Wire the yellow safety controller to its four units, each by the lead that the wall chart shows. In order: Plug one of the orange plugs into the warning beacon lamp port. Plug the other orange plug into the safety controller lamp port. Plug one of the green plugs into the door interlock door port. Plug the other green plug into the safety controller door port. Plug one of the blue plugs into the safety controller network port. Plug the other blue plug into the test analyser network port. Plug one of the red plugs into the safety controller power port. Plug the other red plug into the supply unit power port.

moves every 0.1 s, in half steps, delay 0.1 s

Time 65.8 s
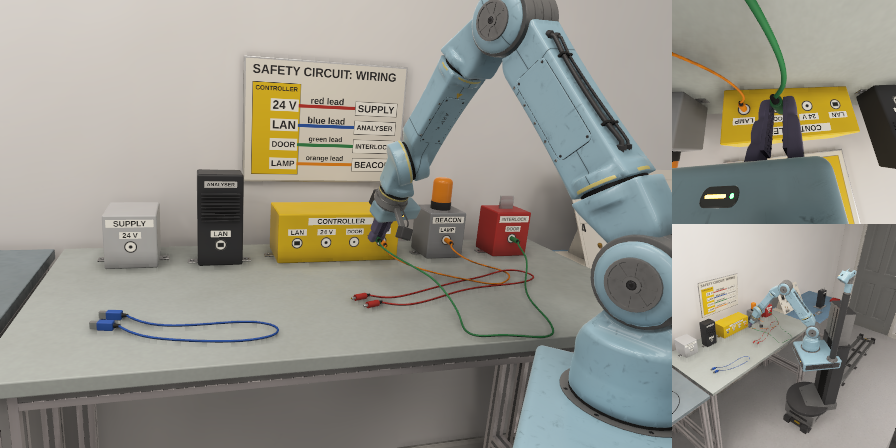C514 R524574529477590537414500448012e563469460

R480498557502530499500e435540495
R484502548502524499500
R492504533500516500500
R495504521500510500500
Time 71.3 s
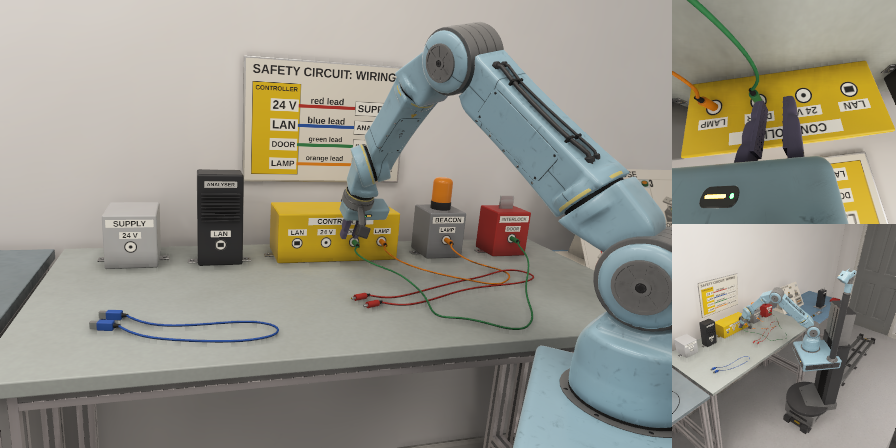C514 R508578540478589539410497456018e548481463

R428488420497466504500
R420496422497470504500
R419500425497472504500
R416504428497474504500
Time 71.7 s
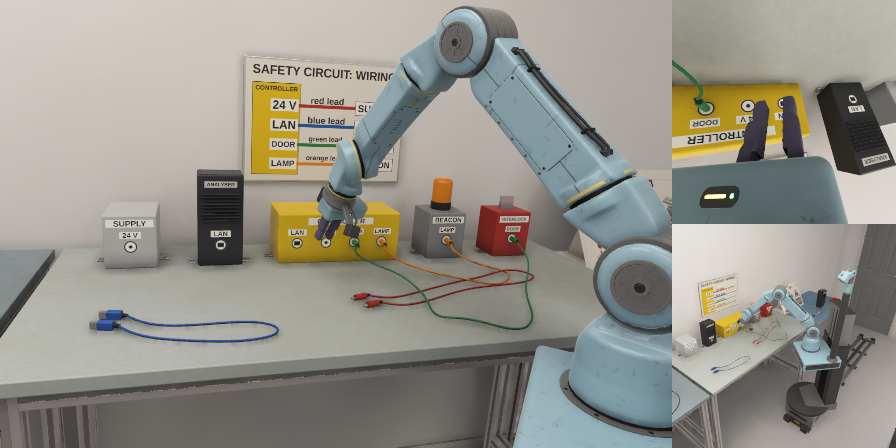C514 R493575523467589530424494435018e550476459

R413506427497476504500
R415506427496476502500
R414504425496476502500
R416504428497476504500
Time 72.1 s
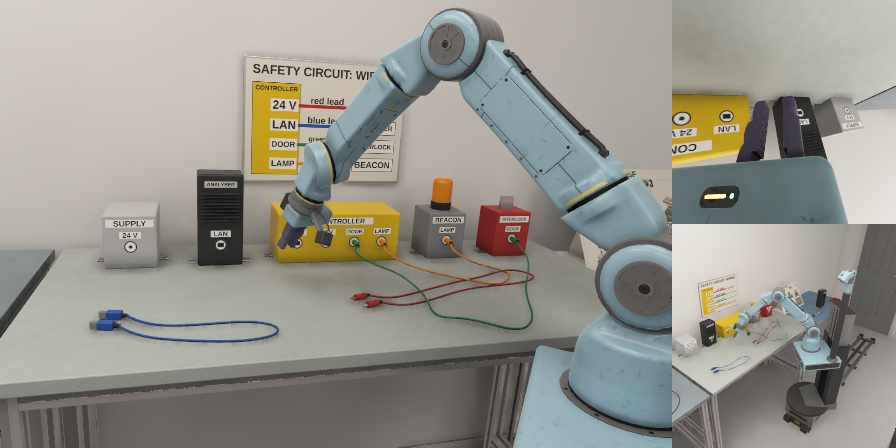C514 R477576509461589523436491424018e544479455

R413504427496476505500
R417504430495476503500
R418506427496476502500
R418506427496476502500
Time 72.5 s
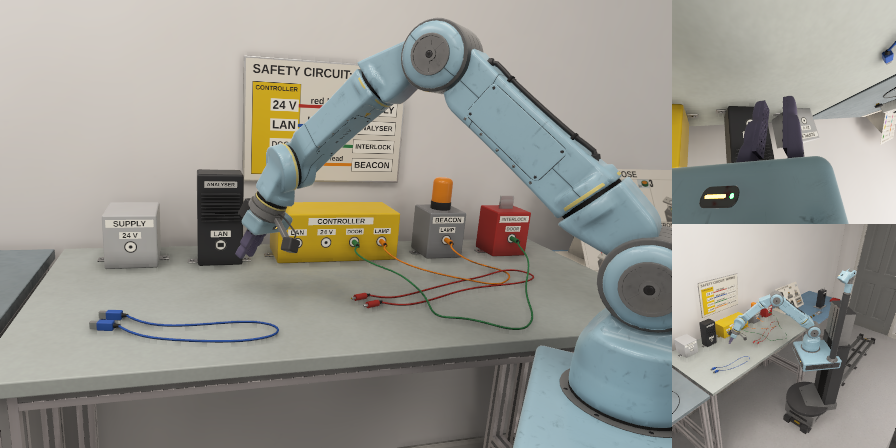C514 R456577491455589511453487413018e537484452

R418504427496476502500
R416504428496476502500
R416504428496476502500
R415504427496476502500
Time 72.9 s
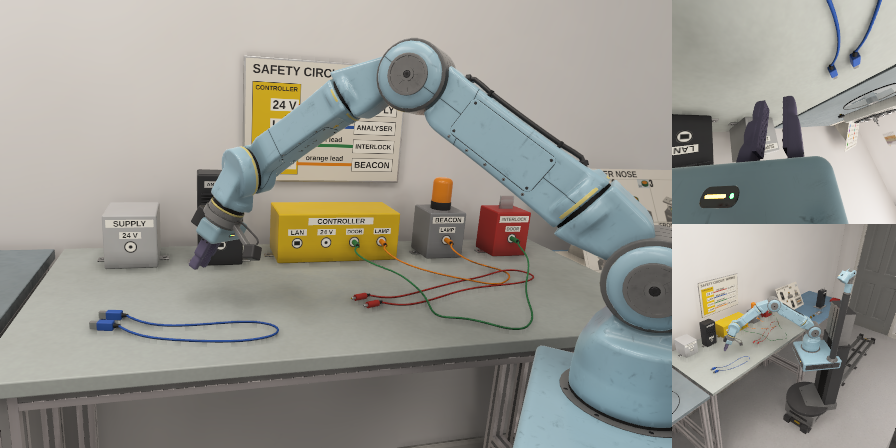C514 R438578476453588500470485406018e527492448

R419506429496476502500
R419506429496476502500
R422508432496476502500
R433518440496476502500
